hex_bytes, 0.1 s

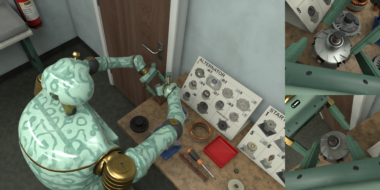R 81 1135 925, -21 65 74, 96 -1 28, 60. L 68 1170 945, 65 62 -44, -56 0 -83, 110. Base. Camera 1283, -2 80 60, 100 3 0

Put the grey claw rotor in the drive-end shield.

7FA7FD8498008008007577F6802849800800800001800800800
